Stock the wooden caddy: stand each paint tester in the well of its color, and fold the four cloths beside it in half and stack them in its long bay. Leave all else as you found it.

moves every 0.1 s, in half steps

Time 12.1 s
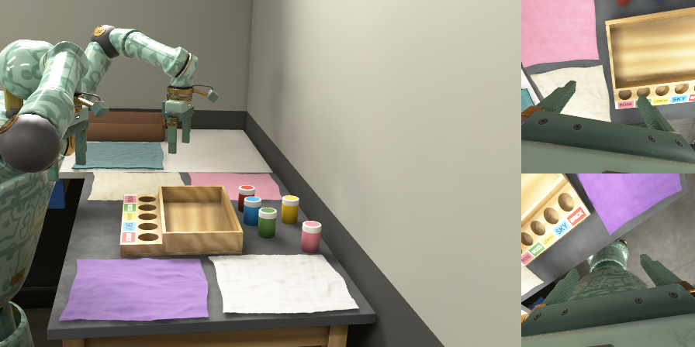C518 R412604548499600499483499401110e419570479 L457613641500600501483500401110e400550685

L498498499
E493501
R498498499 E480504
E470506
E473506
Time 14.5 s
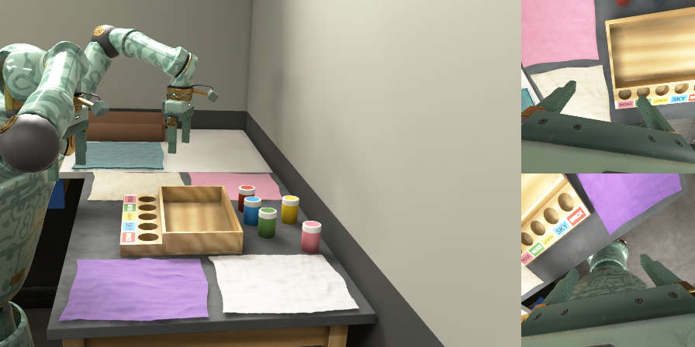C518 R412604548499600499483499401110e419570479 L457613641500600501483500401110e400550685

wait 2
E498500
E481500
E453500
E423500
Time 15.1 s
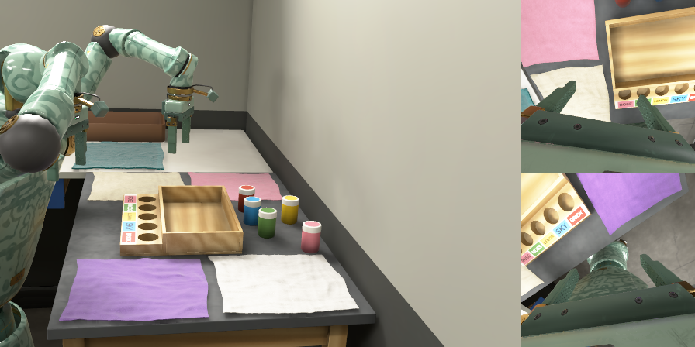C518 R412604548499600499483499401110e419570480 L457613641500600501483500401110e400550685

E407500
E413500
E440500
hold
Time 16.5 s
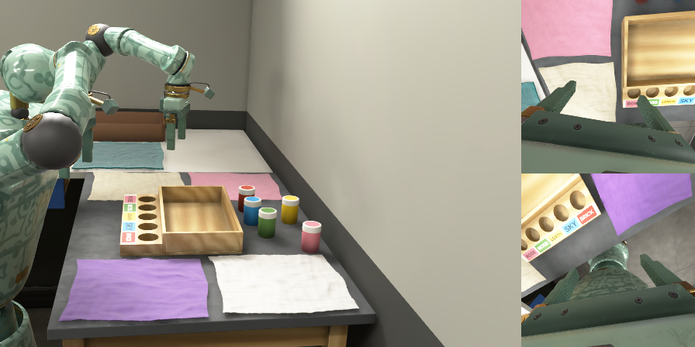C518 R415604556499600500491500400110e426570486 L453613653500600501491501400110e395550691

L498500503 B504512564
B504513569
B504513567
B503511561
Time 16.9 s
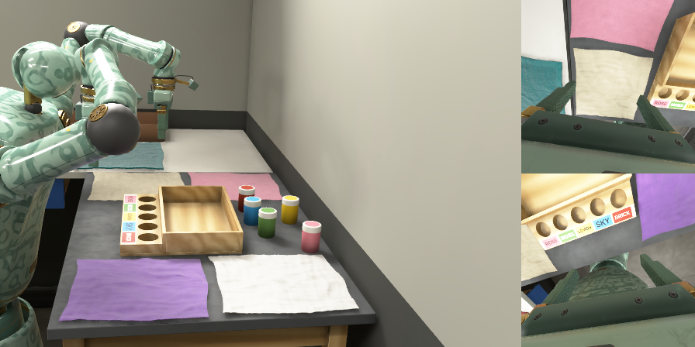C518 R421604578499600499511499401110e445570511 L439613681500600500511500401110e375550706

B503509550
B502506534
B501503516
hold
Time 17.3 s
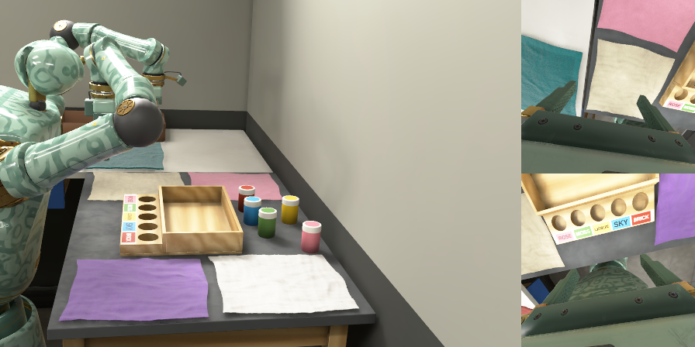C518 R422604588499600499519499402110e453570526 L432613692500600500519500402110e363550712

hold
hold
hold
hold
hold
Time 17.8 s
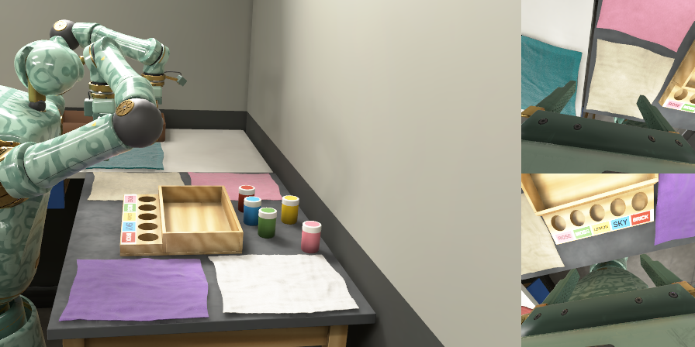C518 R422604587499600499519499402110e453570526 L432613691500600500519500402110e363550712

R511502506502500499460
R526506515500502497460
R542510524499504496463
R554512532500504494500
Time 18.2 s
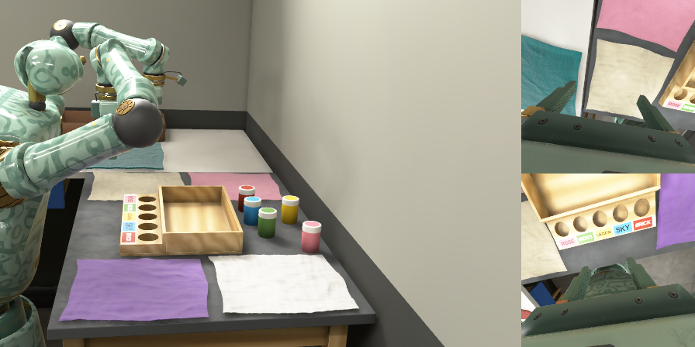C518 R427605590501600499518499402066e453570527 L432613691500600500519500402110e363550712

R565514539502504493500
R573516542502506493500
R578516544501506492500
R579518545501506492500
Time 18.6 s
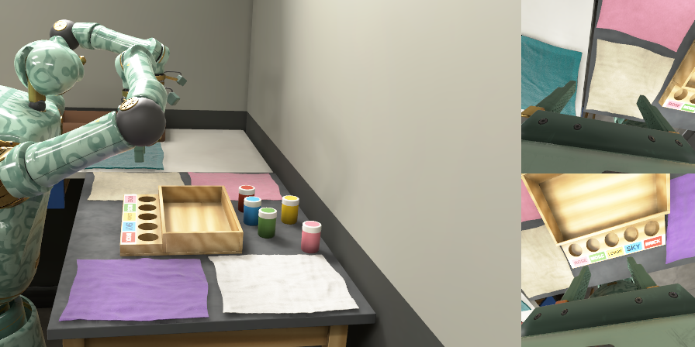C518 R442609599505600499514499401066e453570531 L432613691500600500519501402110e363550712

R577518547502506490500
R577518547502506490500
R579516545502506490500
R579516545501506492500
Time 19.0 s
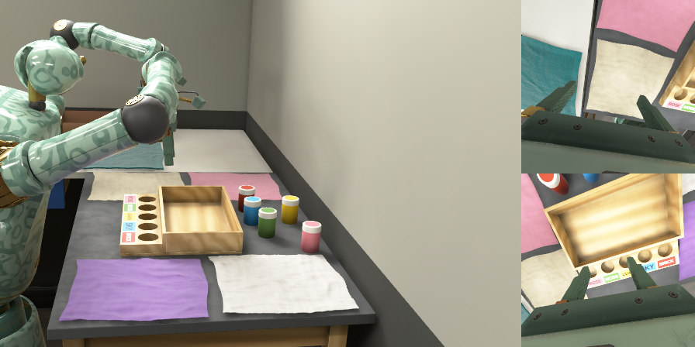C518 R456612608510600500510499401066e454571538 L432613691500600500519501402110e363550712

R579516545502506493500e508516546
R577516547502506490500
R579518545502506490500
R577516547502506490500
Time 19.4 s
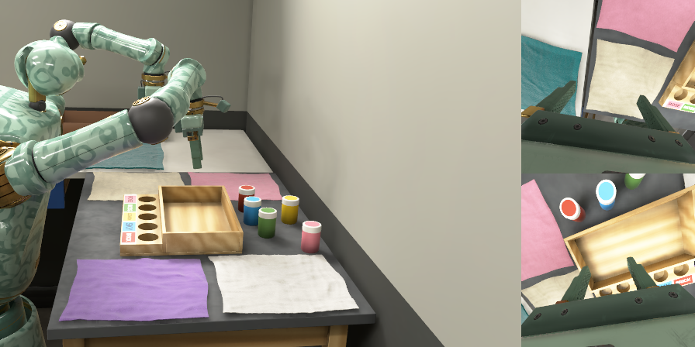C518 R474617618515599500505499400066e455574548 L432613691500600500519501402110e363550712

R577518547502506490500
R576520545501504492500
R575526541502504493500
R570532538
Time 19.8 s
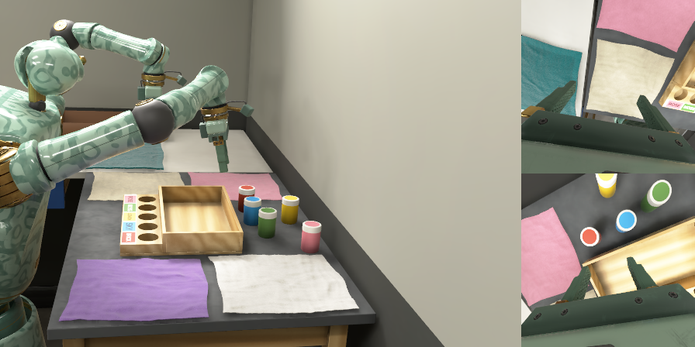C518 R490621628520598500501499400066e453577562 L432613691500600500519501402110e363550712

R559536531
R545534525
R533526517
R522516510500500497500
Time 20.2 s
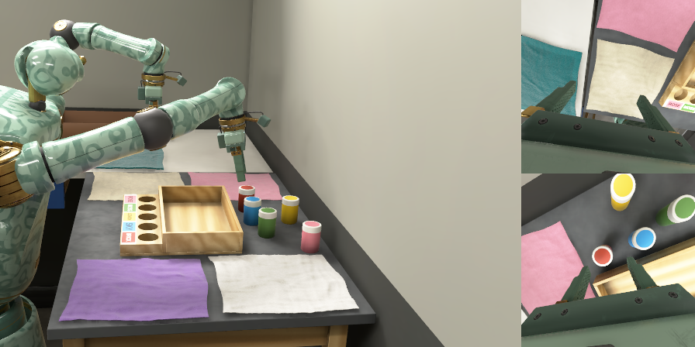C518 R501629633520598500501500400066e451584573 L432613691500600500519501402110e363550712

R511506506
hold
hold
hold
hold
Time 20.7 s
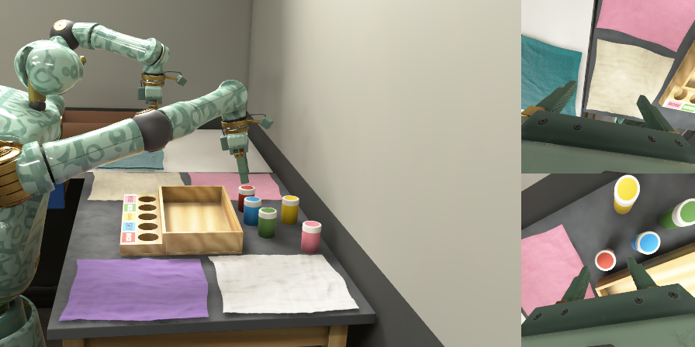C518 R502630634521598500501500400066e450585575 L432613691500600500519500402110e363550712

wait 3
R497498500 E492497
E469486
R499498498 E435471
E402456
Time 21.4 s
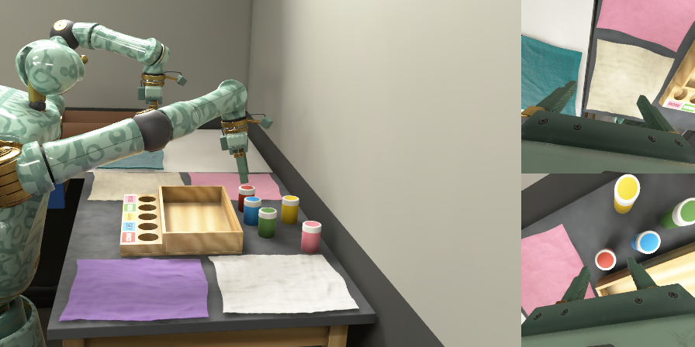C518 R502630634521598500501500400066e450585575 L432613691500600500519500402110e363550712

R499498499 E379446
E372443
E381447
E407459
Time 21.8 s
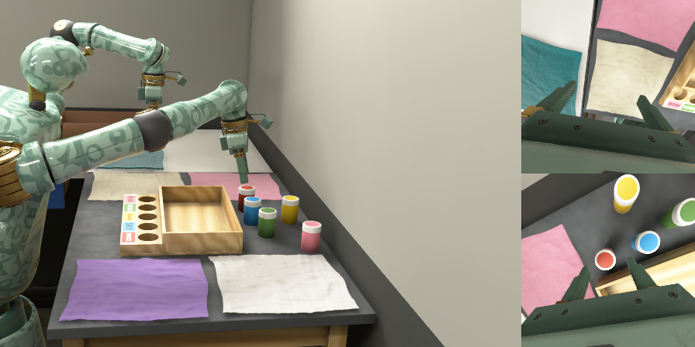C518 R502629634521598500501500400066e450585574 L432613691500600500519500402110e363550712

E443475
hold
hold
hold
